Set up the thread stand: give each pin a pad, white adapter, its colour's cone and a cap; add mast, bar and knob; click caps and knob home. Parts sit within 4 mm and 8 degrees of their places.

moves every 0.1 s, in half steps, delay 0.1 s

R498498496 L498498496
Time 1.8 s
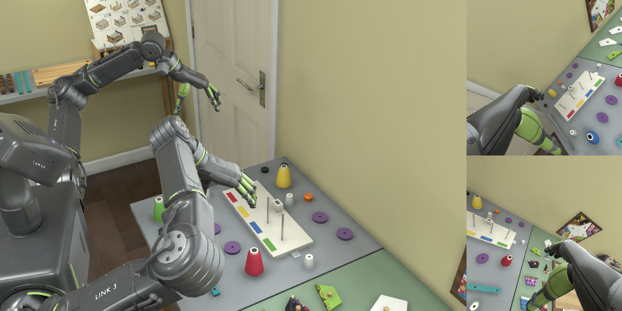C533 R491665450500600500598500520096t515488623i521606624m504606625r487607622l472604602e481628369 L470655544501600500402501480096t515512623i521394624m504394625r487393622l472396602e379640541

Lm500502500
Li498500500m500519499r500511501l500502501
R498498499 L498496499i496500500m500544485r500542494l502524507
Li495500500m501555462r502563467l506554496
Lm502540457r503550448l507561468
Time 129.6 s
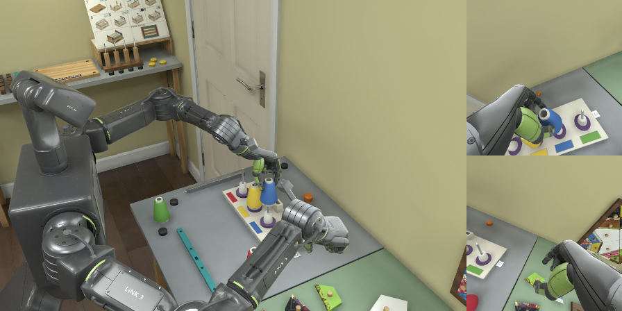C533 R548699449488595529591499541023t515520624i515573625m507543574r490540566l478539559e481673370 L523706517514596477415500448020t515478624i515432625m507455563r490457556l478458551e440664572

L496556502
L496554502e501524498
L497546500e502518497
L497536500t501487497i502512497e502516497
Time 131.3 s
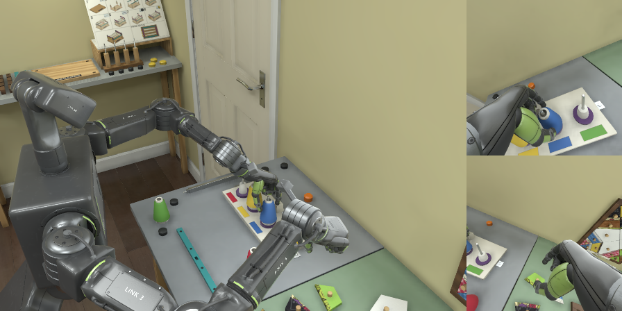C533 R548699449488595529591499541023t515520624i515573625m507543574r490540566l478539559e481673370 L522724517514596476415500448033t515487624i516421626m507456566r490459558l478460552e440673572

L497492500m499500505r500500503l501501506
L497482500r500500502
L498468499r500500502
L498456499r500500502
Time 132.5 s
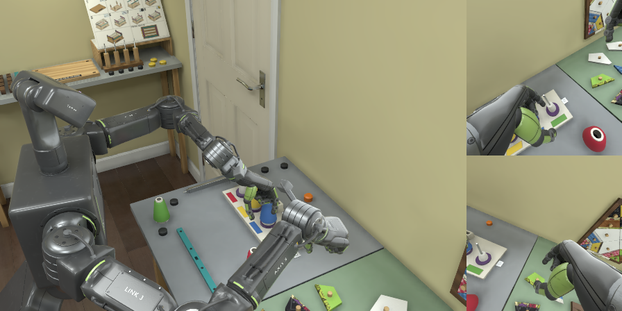C533 R548699449488595529591500541023t515520624i515573625m507543574r490540566l478539559e481673370 L516714492509596474405500468033t515486624i515420626m506457574r490460566l479461559e447668563

L475518418498520499500
L481518437498516499500
L487518459500510500500
L492518480500504500500
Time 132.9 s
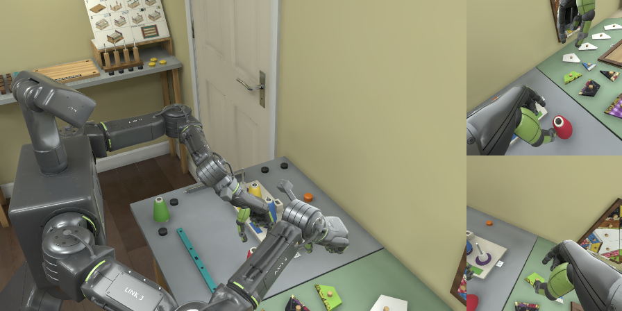C533 R548699449488595529591499541023t515520624i515573625m507543574r490540566l478539559e481673370 L511718474505596473402500482033t515486624i515420626m506457574r490460566l479461559e453671555

L495514494
hold
hold
hold
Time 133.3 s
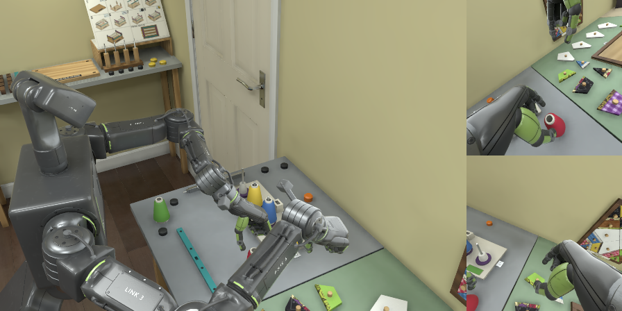C533 R548699449488595529591499541023t515520624i515573625m507543574r490540566l478539559e481673370 L510721471504596473401500484033t515486624i515420626m506457574r490460566l479461559e453673553

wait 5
L498498503
hold
hold
hold
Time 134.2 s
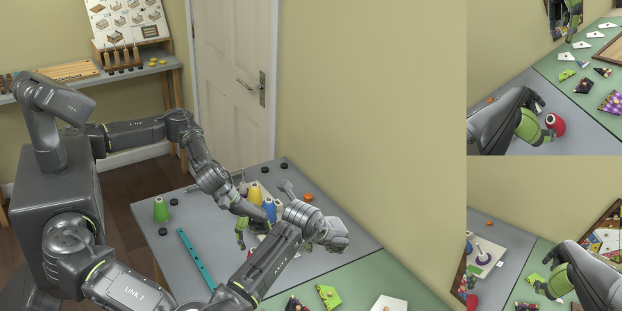C533 R548699449488595529591499541023t515520624i515573625m507543574r490540566l478539559e481673370 L510721472504596473401500484033t515486624i515420626m506457574r490460566l479461559e453673553

L496510499500502500500
L495524497
L497532498e501516496
L497532500e501514496
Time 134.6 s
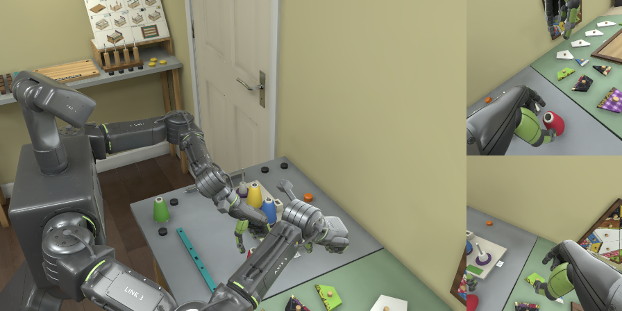C533 R548699449488595529591499541023t515520624i515573625m507543574r490540566l478539559e481673370 L510725471504596473401500484033t515486624i515420626m506457574r490460566l479461559e453675553

L497528500e500516497
L496522502e500514497
L497510500e499504502
L499502502
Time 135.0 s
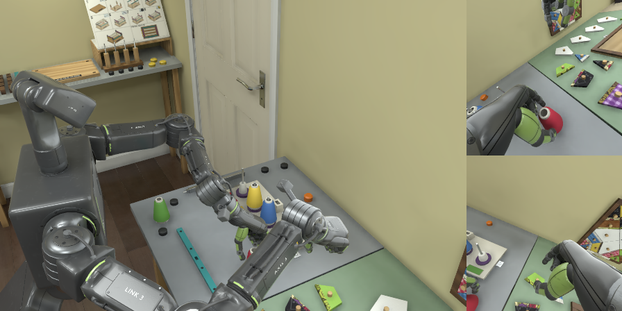C533 R548699449488595529591499541023t515520624i515573625m507543574r490540566l478539559e481673370 L510731471504596473401500485033t515486624i515420626m506457574r490460566l479461559e453677552

hold
hold
Lt500494500i500506500
L499496502t500488500i500512500
L499484502t500488500i500513500
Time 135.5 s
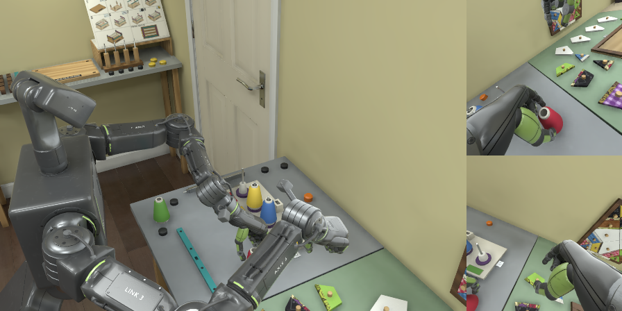C533 R548699449488595529591499541023t515520624i515573625m507543574r490540566l478539559e481673370 L510731471504596473401500485028t515483624i515423626m506457574r490460566l479461559e453677552

L498466503500498500500t500493500i500510499
L495444514500492500500t500500499i501505498m500500499
L495426528500488500500t500495498i501508497m500500497r500500498l500499498
L492426553500484500500t501490497i502510497r500500497l501500497
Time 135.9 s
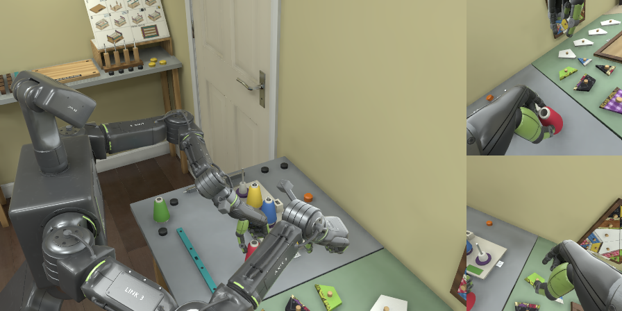C533 R548699449488595529591499541023t515520624i515573625m507543574r490540566l478539559e481673370 L510720474505596473402500479021t515480624i515431625m506457573r490460565l479461559e453672554

L490438576500482500500t501488498i501508498m500500497l501500497e474464550
L490452593500480500500t501488498i501509498m500500497r500500497l501500497e462470561
L488462600500480500500i501510498m500500497r500500497e456478562
L487470601500480500500m500500497l500500498e452488561
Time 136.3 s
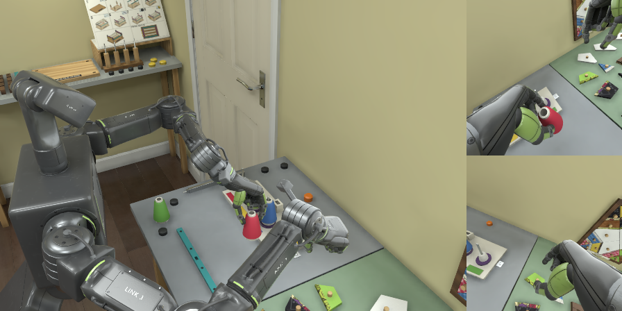C533 R548699449488595529591499541023t515520624i515573625m507543574r490540566l478539559e481673370 L508710490509596474406500467020t515479624i515431625m506456570r490460562l479461556e448667563

L488470600500482500500m500500497r500500497l500500498e448490559
L490470601500482500500e449490552
L490470601500482500500m500500497r500499497l500499498e445488549
L489472602500484500500e443488546
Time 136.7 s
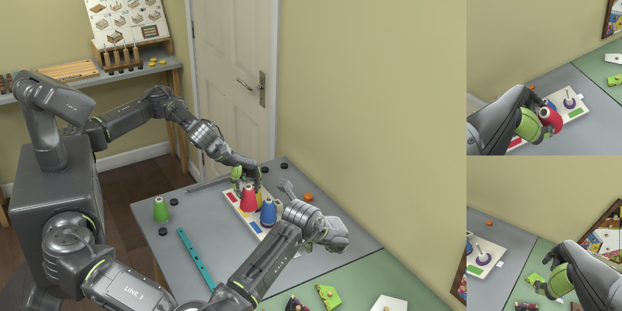C533 R548699449488595529591499541023t515520624i515573625m507543574r490540566l478539559e481673370 L507704512513596475411500454020t515478624i515430625m506456566r490460559l479461553e436664576

L488470600500488500500e439488545
L488470600m500499498r499499499l500499499
L490472601500498500500
L491474599
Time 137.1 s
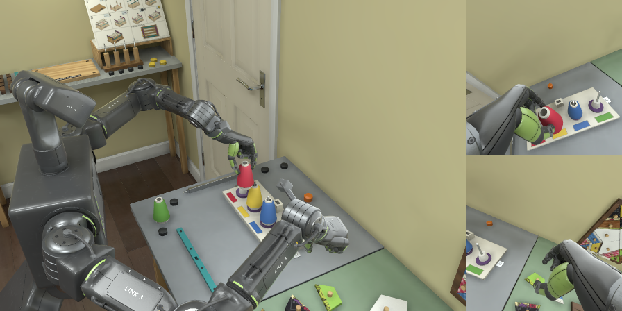C533 R548699449488595529591499541023t515520624i515573625m507543574r490540566l478539559e481673370 L505698536514596476415500448020t515478624i515430625m506456563r490459557l478459551e419662588

L492476595r500498499l500499499
L492484577
L493496559
L496508534
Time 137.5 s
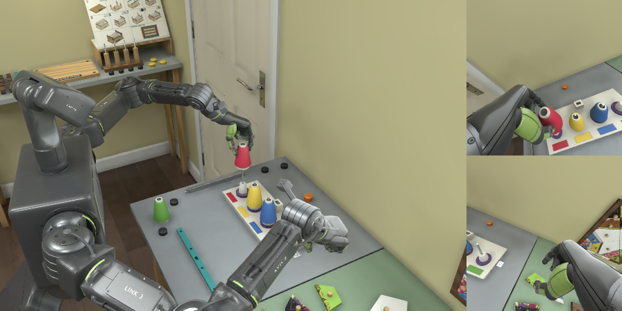C533 R548699449488595528591499541023t515520624i515573625m507543574r490540566l478539559e481673370 L503695553514596476415500448020t515478624i515430625m506455563r490457556l478458551e411663591

L497514515
L498510503
hold
hold
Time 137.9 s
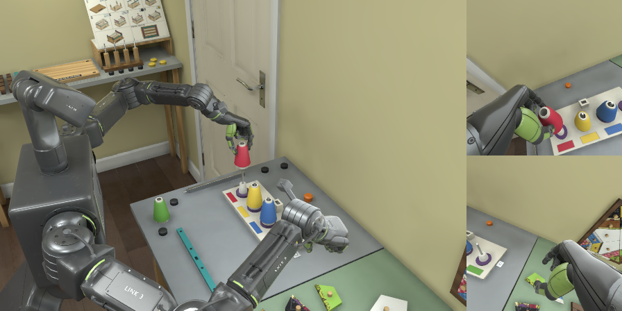C533 R548699449488595528591499541023t515520624i515573625m507543574r490540566l478539559e481673370 L503698556514596477415500448020t515478624i515430625m506455563r490457556l478458551e408664593

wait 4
L498498496
hold
hold
hold
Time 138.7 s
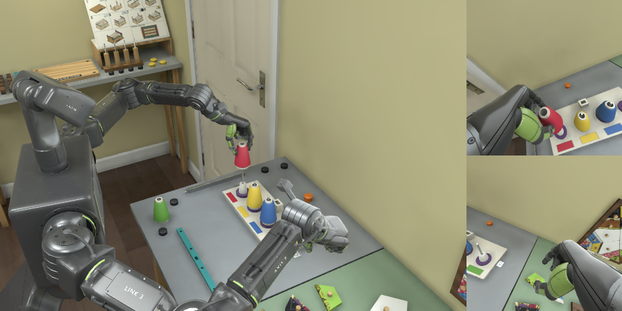C533 R548699449488595528591499541023t515520624i515573625m507543574r490540566l478539559e481673370 L503698555514596477415500448020t515478624i515430625m506455563r490457556l478458551e408664593

L497508500
L499522502e496506502
L499538502498498499500e496510502
L497546500e497512500
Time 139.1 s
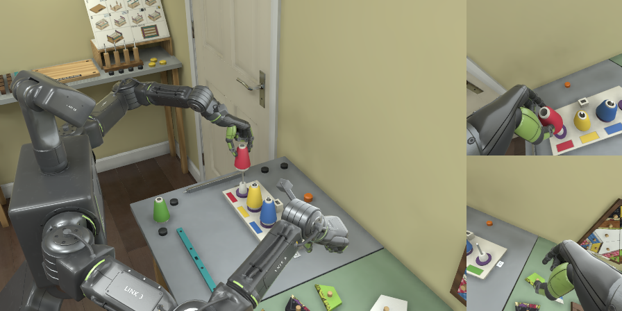C533 R548699449488595528591499541023t515520624i515573625m507543574r490540566l478539559e481673370 L503700556514596477415500448020t515478624i515430625m506455563r490457556l478458551e408665593

L496554499500500500500
L497554500
L498554499
L497554500
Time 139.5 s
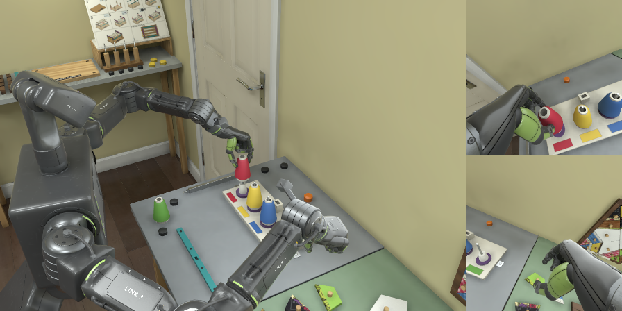C533 R548699449488595528591499541023t515520624i515573625m507543574r490540566l478539559e481673370 L503711556514596476415500448020t515478624i515430625m506455563r490457556l478458551e407668593

L498546499
L498534499
L498524499
L497516500
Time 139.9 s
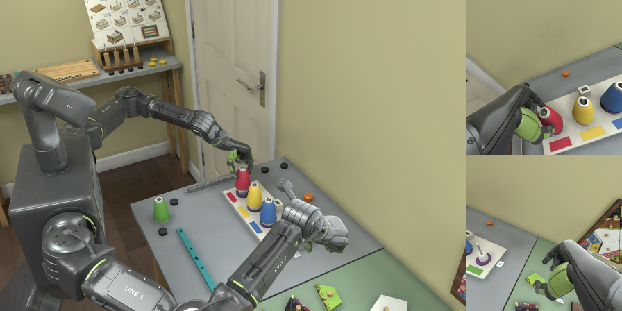C533 R548699449488595528591499541023t515520624i515573625m507543574r490540566l478539559e481673370 L503722556514596476415500448020t515478624i515430625m506455563r490457556l478458551e407673593

L497508500
hold
hold
hold
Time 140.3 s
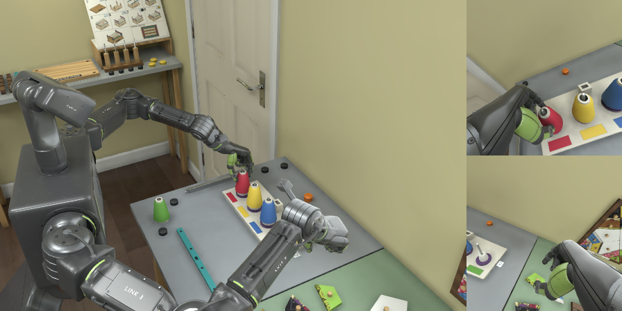C533 R548699449488595528591499541023t515520624i515573625m507543574r490540566l478539559e481673370 L503725556514596476415500448020t515478624i515430625m506455563r490457556l478458551e407674593

Lt501494499i501505499
Lt500499500i500501500
Lt500502500i500498500
Lt500504500i500496500
Lt500508500i500491500m500501503r500501502l500501501
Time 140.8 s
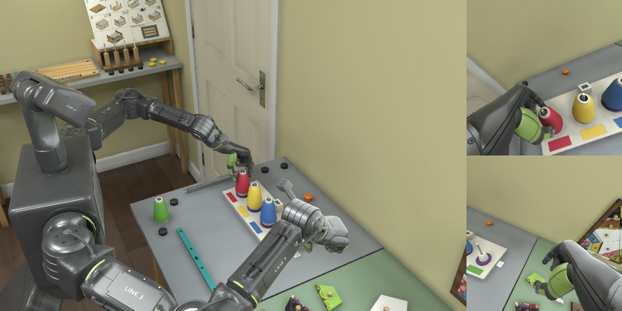C533 R548699449488595528591499541023t515520624i515573625m507543574r490540566l478539559e481673370 L503724556514596476415500448023t515480624i515429625m506455563r490457556l478458551e407674593

Lm500500506r500503503l501502505
Lt500503500i500495500m500501507r500501505l500501504
Lm500500506r500501503l501502504
L498494499m500500505r500500502l501501504
